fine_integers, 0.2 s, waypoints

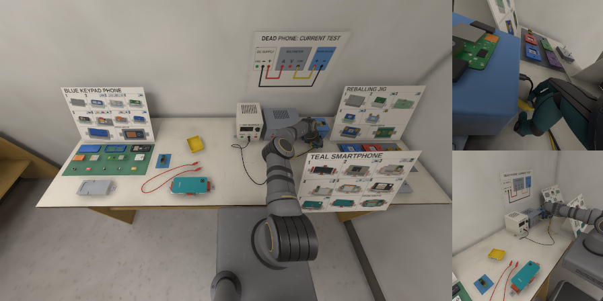R 559 -341 7, 33 -4 -94, -46 -88 -12, 15, tips 14 20 90, 14 59 91, 5 36 62. Base. Camera 12 158 735, 57 0 -82, 0 -100 0
55865,-34101,743,-29642,7579,-5171,1541,1363,1973,9028,1418,5920,9121,544,3629,6222,0,0,0

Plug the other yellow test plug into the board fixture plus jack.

55927,-34224,633,-29783,7259,-5978,1577,1364,1953,9028,1418,5820,9221,546,3636,6218,4,-16,2
